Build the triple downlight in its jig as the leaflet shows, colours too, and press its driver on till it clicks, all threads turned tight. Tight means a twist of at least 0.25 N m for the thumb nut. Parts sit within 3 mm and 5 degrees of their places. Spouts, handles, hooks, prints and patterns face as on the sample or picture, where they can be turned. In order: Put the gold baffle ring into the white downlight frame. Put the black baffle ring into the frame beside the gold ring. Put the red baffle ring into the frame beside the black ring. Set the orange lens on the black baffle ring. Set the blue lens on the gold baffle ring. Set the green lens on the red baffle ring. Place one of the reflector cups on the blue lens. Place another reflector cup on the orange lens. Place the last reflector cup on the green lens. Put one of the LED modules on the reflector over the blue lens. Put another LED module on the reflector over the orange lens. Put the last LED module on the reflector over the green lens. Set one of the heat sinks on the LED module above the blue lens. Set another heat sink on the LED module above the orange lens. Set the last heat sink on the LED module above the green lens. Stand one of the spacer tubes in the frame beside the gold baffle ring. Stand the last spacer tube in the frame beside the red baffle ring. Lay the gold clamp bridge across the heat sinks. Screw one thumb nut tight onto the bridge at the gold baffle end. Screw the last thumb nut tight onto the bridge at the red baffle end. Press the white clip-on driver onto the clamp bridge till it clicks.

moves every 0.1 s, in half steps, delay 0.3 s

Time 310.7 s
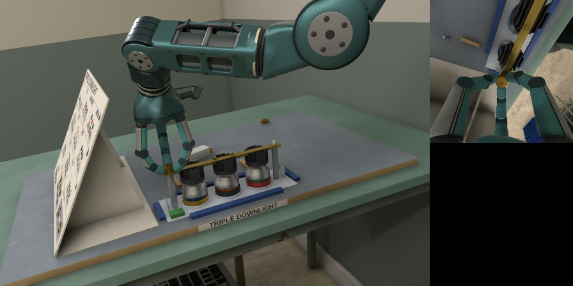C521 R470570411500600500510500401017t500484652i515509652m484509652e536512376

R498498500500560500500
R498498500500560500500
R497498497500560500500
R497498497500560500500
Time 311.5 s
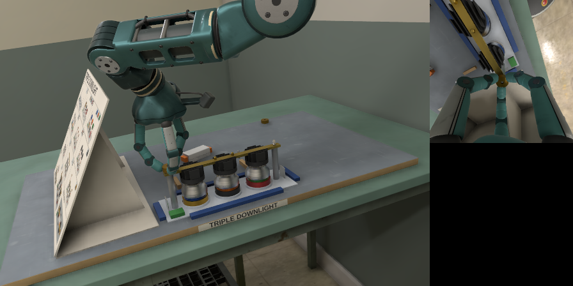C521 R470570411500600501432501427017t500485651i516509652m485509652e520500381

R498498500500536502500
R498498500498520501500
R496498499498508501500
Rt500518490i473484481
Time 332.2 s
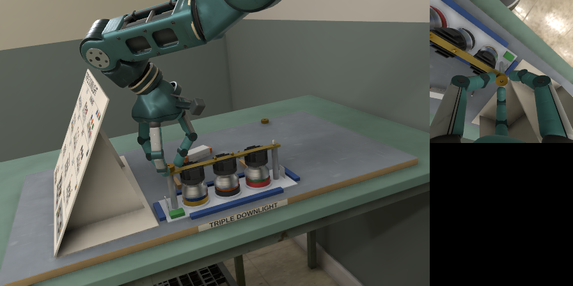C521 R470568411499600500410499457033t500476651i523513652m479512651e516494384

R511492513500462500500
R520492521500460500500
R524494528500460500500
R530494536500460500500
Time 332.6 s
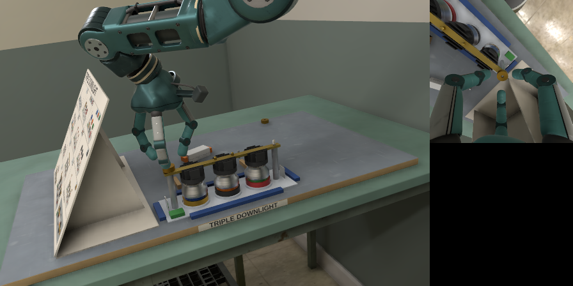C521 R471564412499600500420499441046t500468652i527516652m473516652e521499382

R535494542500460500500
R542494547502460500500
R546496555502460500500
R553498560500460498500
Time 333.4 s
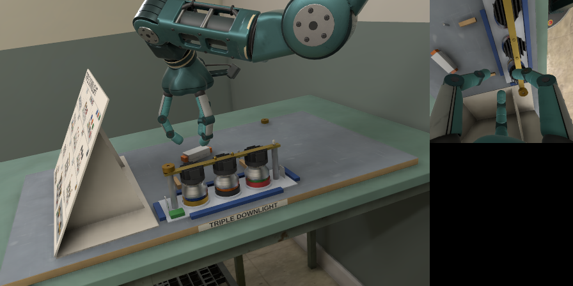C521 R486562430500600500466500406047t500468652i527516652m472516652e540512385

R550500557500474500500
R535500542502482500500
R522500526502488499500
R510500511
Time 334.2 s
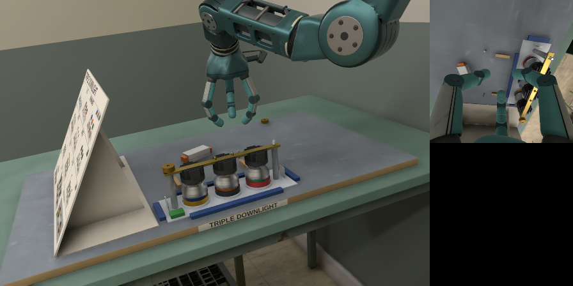C521 R503562450500600500498500400047t500468652i527516652m472516652e551516389

B509500500
B522500500
B538500500
B550500500
B557500500
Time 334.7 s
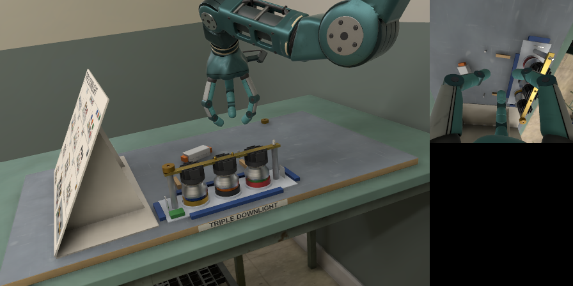C521 R503562452500600501498501400047t500468652i527516652m472516652e550516392

B557500500
B551500500
B541500500
B527500500
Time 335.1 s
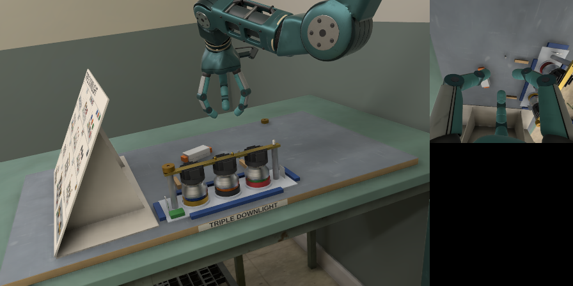C521 R498562473500600501498501400047t500468652i527516652m472516652e546516414

hold
hold
hold
hold
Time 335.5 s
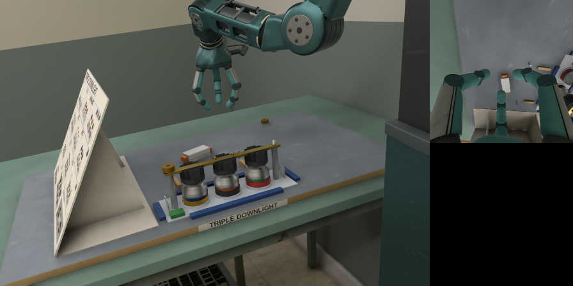C521 R495562489500600500498500400047t500468652i527516652m472516652e543516427

hold
hold
R510502517
R525500531500498500500
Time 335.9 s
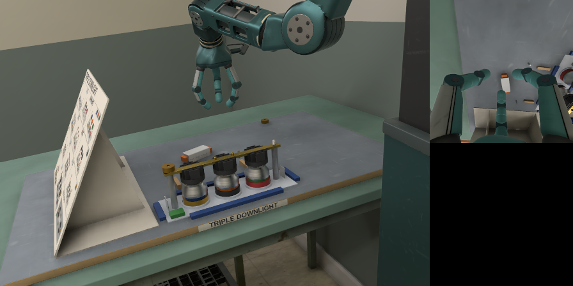C521 R496562487500600501498501400047t500468652i527516652m472516652e543516426

R538498546500496500500
R549500559500494500500
R560504574500494500500
R568506585500494500500
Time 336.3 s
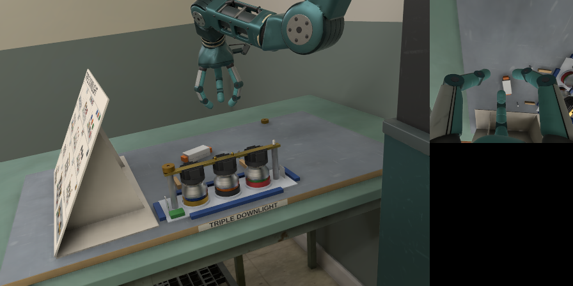C521 R499562492500600501499501400047t500468652i527516652m472516652e545515428

R569510589500492500500
R567518587502492500500
R566528582502494500500
R564538575502494500500
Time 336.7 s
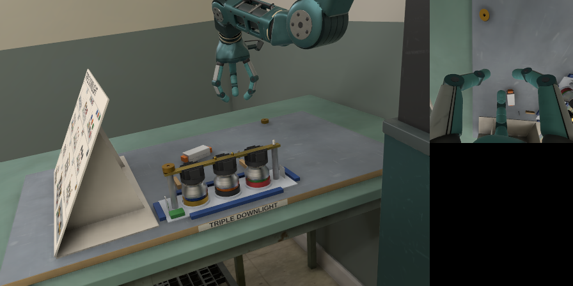C521 R511563508500600500503500400047t500468652i527516652m472516652e549513437

R549548559502494500500
R533552543502494500500
R517546525
R508536510
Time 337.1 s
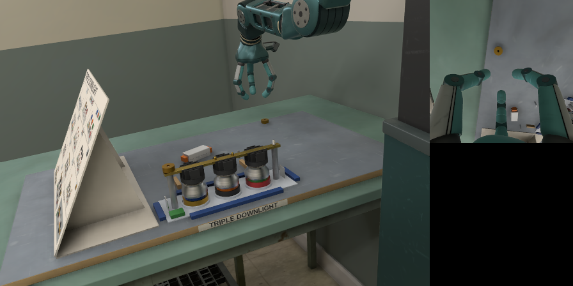C521 R525570524500600500508500400047t500468652i527516652m472516652e552509447

R502522500
R500510500500498500500
hold
hold
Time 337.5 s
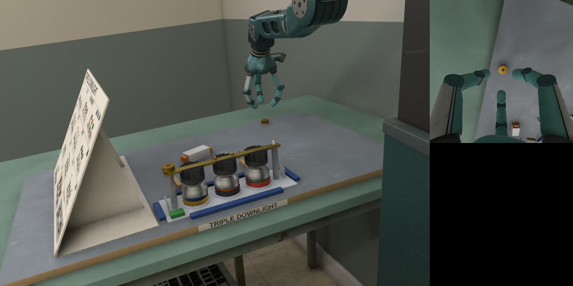C521 R528579529500600500510500401047t500468652i527516652m472516652e552506451

hold
hold
R501520496t500504500i497498500m504498500
R501538494500502500500
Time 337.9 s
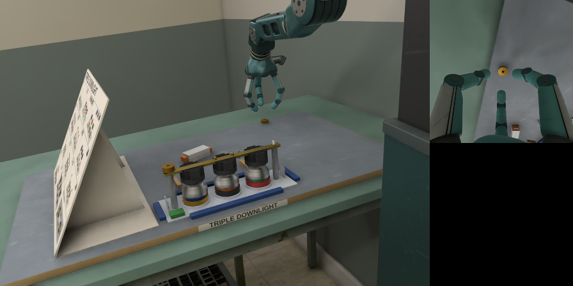C521 R528579529500600500511500401047t500468652i527516652m472516652e552506451

R501548494t500504500
R500544498t500504500i497498500m504498500
R500532500t500499500i500500501m500500501
R500518500t500503499i496498499m504497499
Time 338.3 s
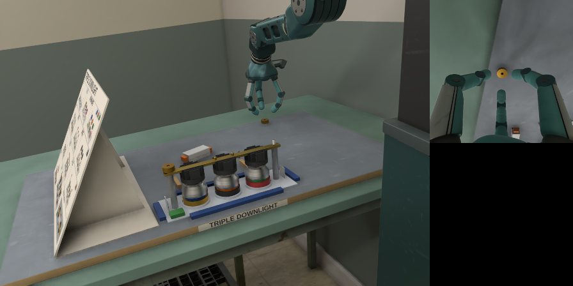C521 R529584528500600500511500401041t500471652i525515652m475514652e552505453

R500508500t500501500i499499500m501499500
R500506500i497498499m503498499
Rt500505499i493496498m507496498
R500502500t500509497i488493495m512493495
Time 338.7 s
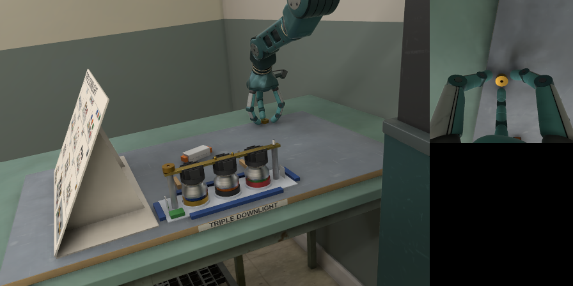C521 R529590528500600500510500401036t500473652i523513652m478513652e551502456

Rt500510496i488493494m513493494
Rt500497501i505503502m495503502
Rt500494503i508504504m491505504
Rt500495502i505503503m495503503
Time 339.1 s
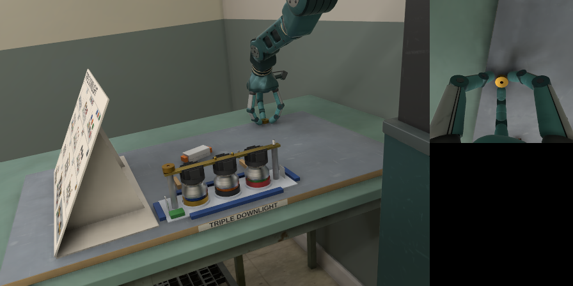C521 R529591528500600500511500401020t500480650i516509650m485509650e550501456

Rt500502500i496498499m504498499
Rt500508497i489494495m512493495
Rt500511496i487492494m514492494
R500500500i490494495
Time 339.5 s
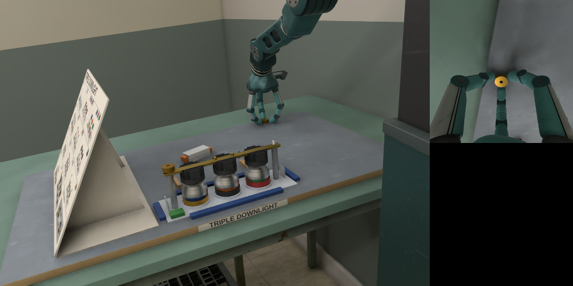C521 R529591528500600500511500401030t500476652i520512652m480511652e550501456

Rt500508497i491495496
hold
hold
hold
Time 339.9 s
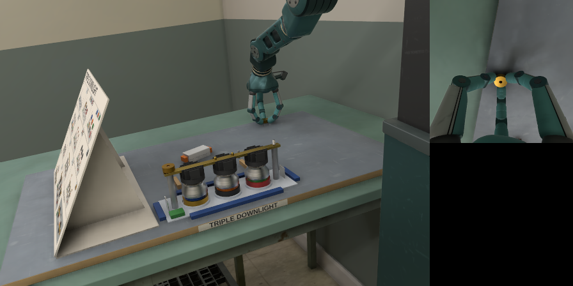C521 R529591528500600500510500401019t500480651i515509650m486508650e550502456

hold
R500484502
R500466500
R500448498
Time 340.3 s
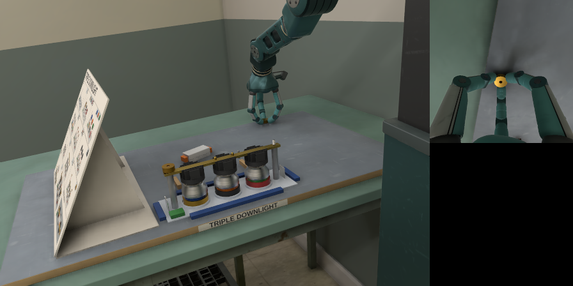C521 R529591528500600500510500401019t500481651i515509650m486508650e550502456

R499434496
R494418492500502498500
R489412485
R480414474500502500500
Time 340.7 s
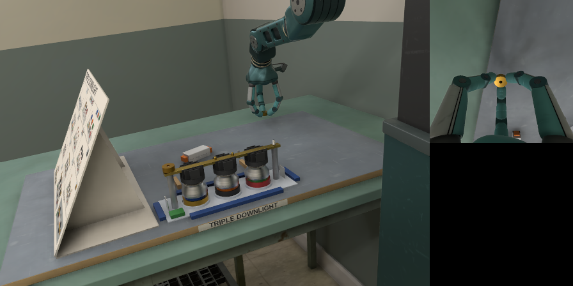C521 R528581528500600500510500401019t500481651i515509650m486508650e553507450

R472422464
R467448459
R469472459498502500500
R475490467
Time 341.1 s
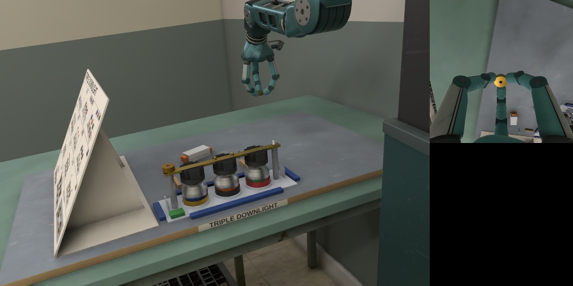C521 R525563523500600501509501400019t500481651i515509650m486508650e552511444

R482498479
R490500489
R497500497
hold
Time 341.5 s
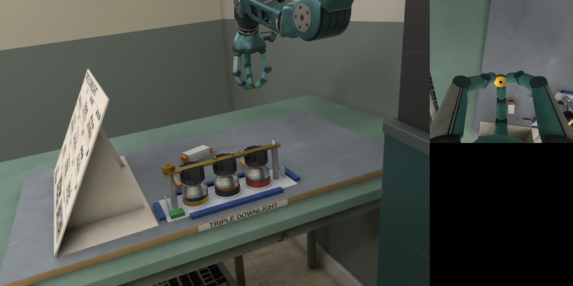C521 R519560516500600501508501400019t500481651i515509650m486508650e551512440

hold
B499500500
B494500500
B483500500
B471500500
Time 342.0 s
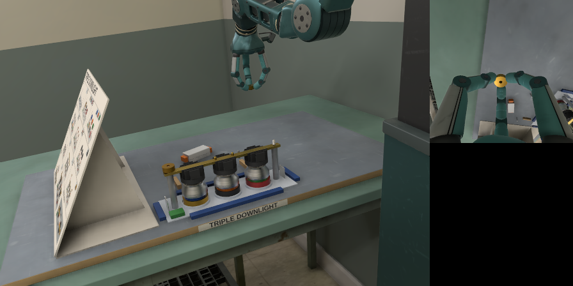C521 R519560515500600500508500400019t500481651i515509650m486508650e550512440

B459500500
B449500500
B441500500
B436500500
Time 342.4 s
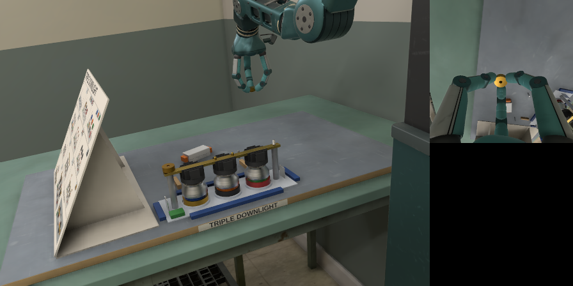C521 R520561508500600500508500400019t500481651i515509650m486508650e553512429

B433500500
B433500500
B435500500
B438500500
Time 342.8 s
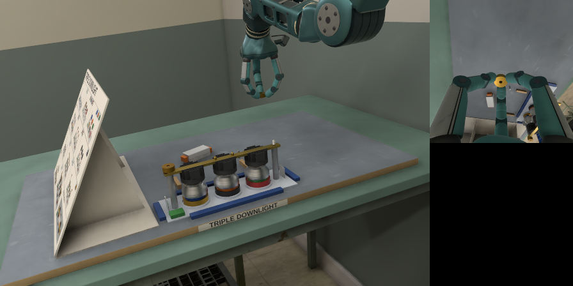C521 R526560483500600500508500400019t500481651i515509650m486508650e558512404

B444500500
B453500499
B464500499
B475500500
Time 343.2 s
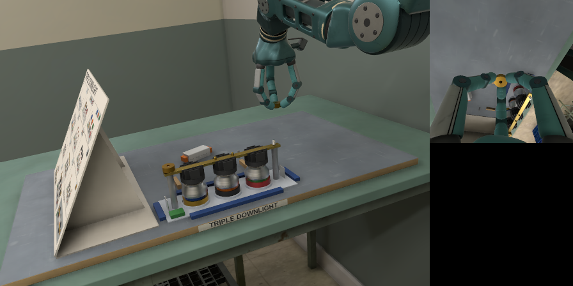C521 R531560456500600500508500400019t500481651i515509650m486508650e563512378

B488500500
hold
hold
R491502496500494500500 B500500500
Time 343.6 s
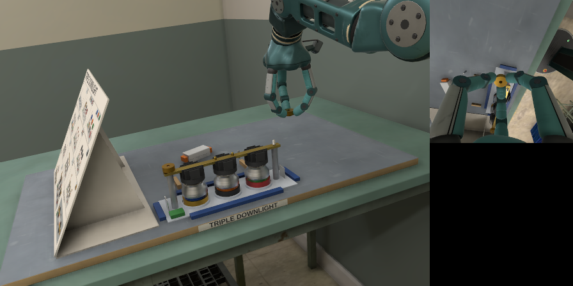C521 R534559442500600501508501400019t500481651i515509650m486508650e566512367

R481500483500488500500
R473498469500480500500
R468498463500476500500
R465504465500476500500
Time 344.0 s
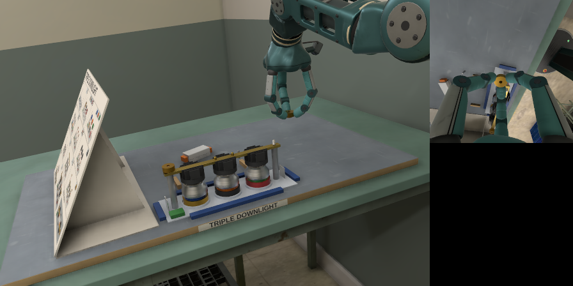C521 R533560442500600500511500401019t500481651i515509650m486508650e565513366

R466508471500478500500
R476512480500482500500
R485512486500486502500
R494508492
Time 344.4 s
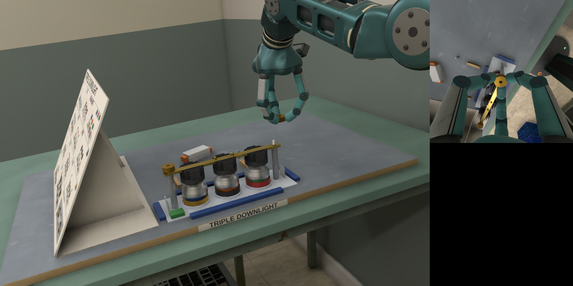C521 R526560435500600501527501404019t500481651i515509650m486508650e565515362

R499504498500496500500
R500502500
hold
hold
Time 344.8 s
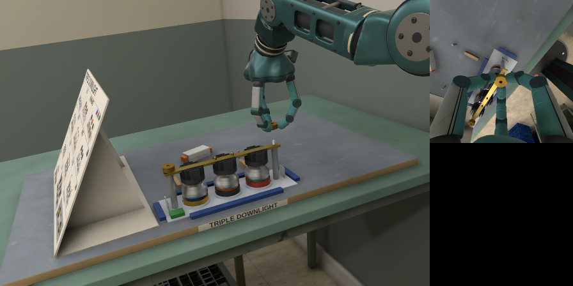C521 R523562432500600501535501406019t500481651i515509650m486508650e565515361

hold
hold
R501506496
R501514494500500502500
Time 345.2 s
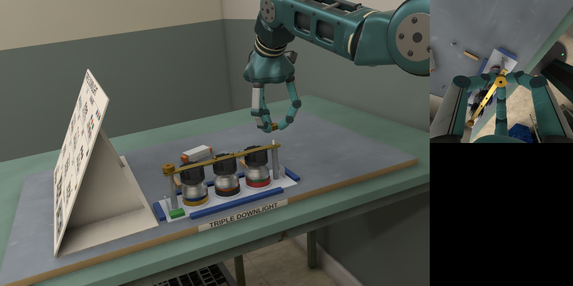C521 R523563433500600501535501406019t500481651i515509650m486508650e565515361

R500518492
R501516494501500502500
R501516496
R500514498
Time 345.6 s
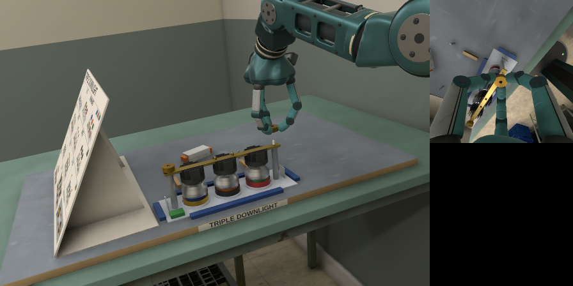C521 R523564432499600501535501406019t500481651i515509650m486508650e565516360

R500514500
R500510500
R500508500
R500506500
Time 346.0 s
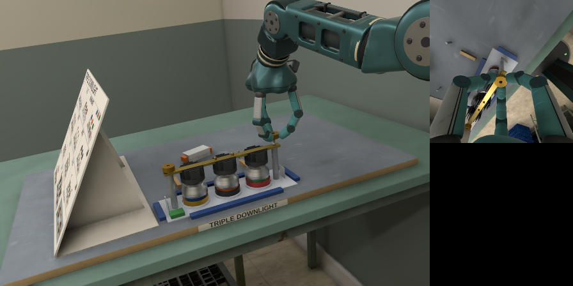C521 R523568431499600501535502406019t500481651i515509650m486508650e566516359

R500504500
hold
hold
R500502502500514500500t500505498i493495497m507496496
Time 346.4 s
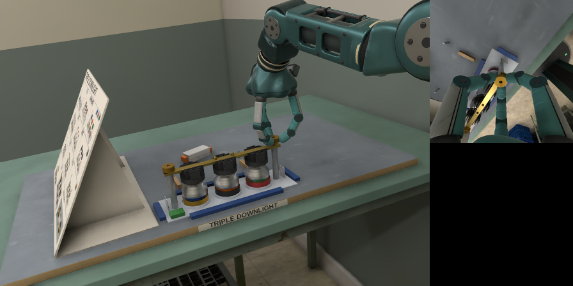C521 R523569431499600501535502406019t500481651i515509650m486508650e566516358

R500502500500532500500t500504498i495496498m506496497
R500500500498554500500i496497499m505497498
R500500500496574499500t500503499i496497499
R500500502496594499500i497497499m504498499
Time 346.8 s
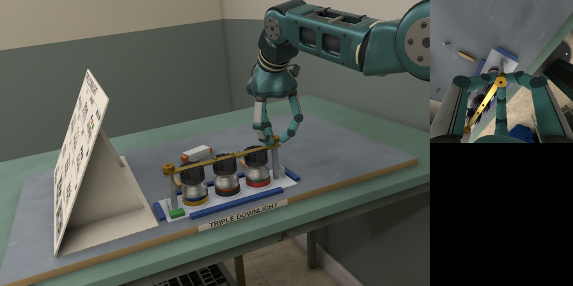C521 R523569431499600501529502404019t500481651i515509650m486508650e566516358

R500500502498610500500t500503499i497498498
R500498502500616500500
R500498502500618498500i498498499
R499498504499618498500i498498499
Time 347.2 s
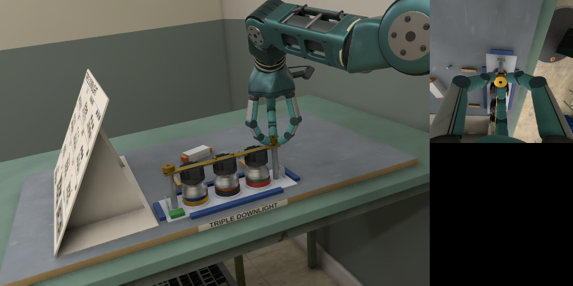C521 R523569431499600500473499404020t500480651i515509651m485509651e558512363

R500498502498618500500t500502499i498498499
R500498502500618502500i498498499m504498498
R502498500499618504500i497498499
R502498500500616508500i498498499m503498498
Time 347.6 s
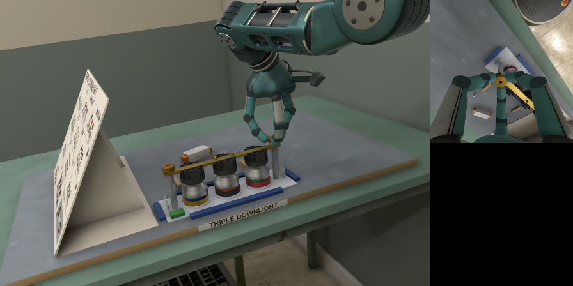C521 R523569431500600500410500457020t500480651i516509651m485508651e548500375

R502498499503616511500i498498499
R502496499506618510500i498498499
R502498499503618505500t500504499i497497499
R500498498500616502500i497497498m504497498
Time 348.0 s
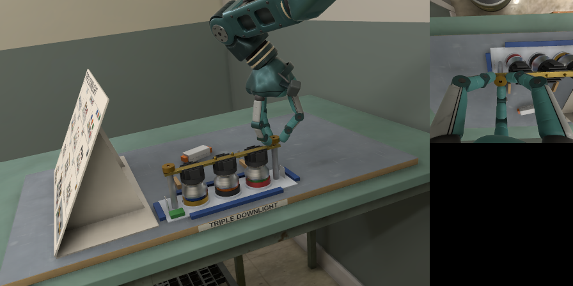C521 R523569432496600502408495539020t500479651i516509651m486508651e546487387

R498500500496616499500i497497498
R498500500492618500500i497497498
R500500502489618502500i497497499
R500502500489618503500i498497499
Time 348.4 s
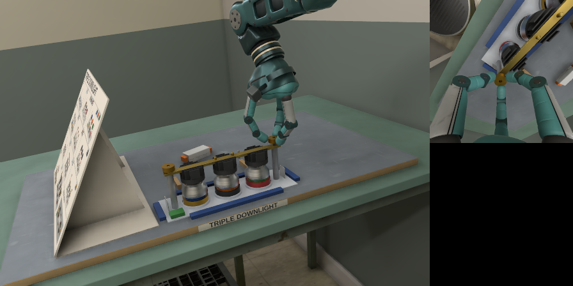C521 R523569432498600508467492594020t500480651i516509651m485509651e551487391

R500502500493618504500
R500500498497618503500
R499500498500616502500
R499502498500616502500
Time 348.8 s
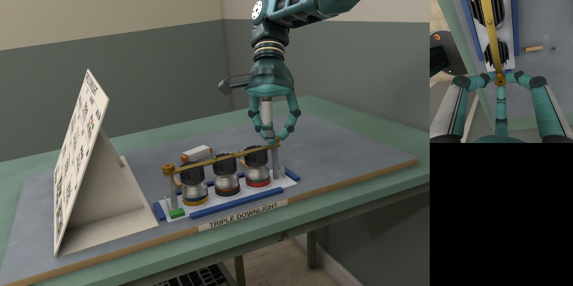C521 R524569432501600501550498587020t500480652i515509651m485509651e559495387

R499502498500618502500i497497499m504497498
R498500500502618500500i497497499m504497498
R498500500502616499500i497497498m504497498
R498500500502604500500i497497498m504497498
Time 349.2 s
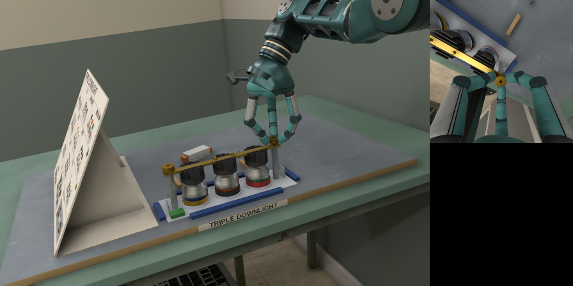C521 R524569432500600499598500521020t500480652i516509651m485509651e567509373

R498502501500586500500i497497498m504497498
R498502501500564500500i497497498m504497498
R498500501502544499500i496497498m504497498
R498500501502524499500i496497498m504497498
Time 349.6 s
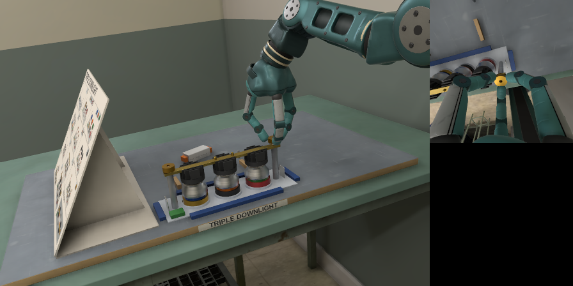C521 R524569431499600499584500446020t500480652i516509651m485509651e568515363

Ri496496498m504497498
Ri496496498m504497498
Ri496496498m504497498
Rt500502499i497497498m503498498
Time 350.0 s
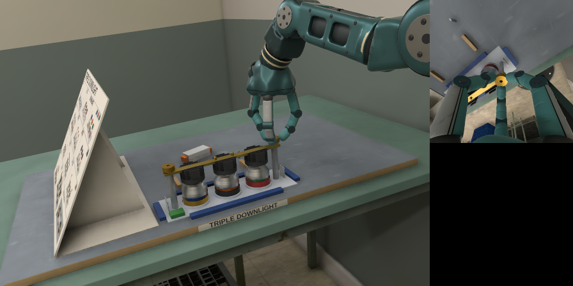C521 R523569431498600500566501425020t500480651i516509651m485509651e568516361

Rt500501500i499499500m501499500
R500500502501496496500t500499500i501500500m499500500
R500500502501486496500t500498500i501501500m499501500
R500500502499472498500t500497500i502501500m498501500
R502500500498450500500t500498500
R502500500500428500500
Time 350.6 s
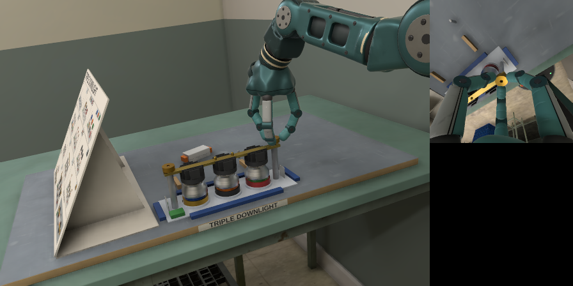C521 R523569431500600500569501427023t500479651i518510652m484509651e568516361

R502500500500404500500t500499500i501501500m497501500
R502500500500390498500i502501500m497502500
R501500502500382500500t500498501i502501501m497502501
R500500502500382500500i502501501
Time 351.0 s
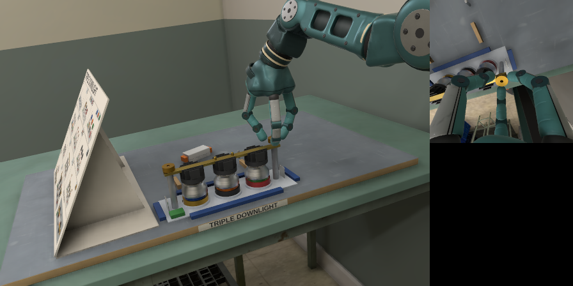C521 R523569431500600500595500468026t500477652i519511652m482510651e568513366

R499500504500384500500m498501501
R500500502500384500500t500499500
R498498500500382500500
R498498500502382499500
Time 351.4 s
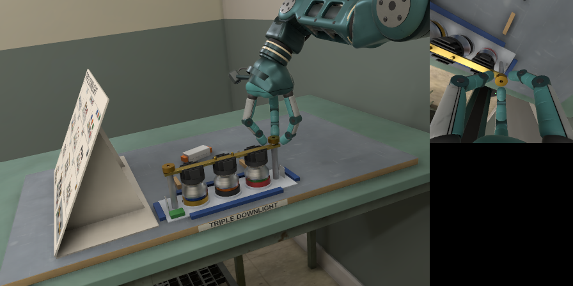C521 R524569432501600501587499550032t500476652i521512652m479512652e564504379

R499498498507382498500
R499498498511382497500
R499498496511382498500
R500498498506382499500
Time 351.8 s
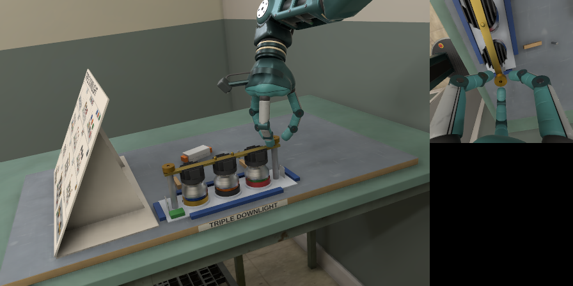C521 R524568432500600504520496598033t500475652i521512652m479512652e555489391

R500500498500382500500
R500500500497382497500
R498500500496382493500
R498502500497384489500
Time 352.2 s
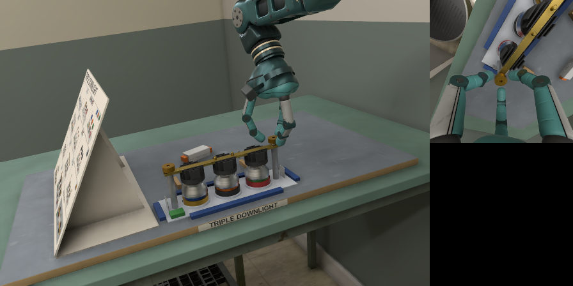C521 R523568432495600507440492579033t500475652i521512652m479512652e548487389

R498502500498384489500
R499502498500382492500
R501500496501382496500
R503500497500382498500
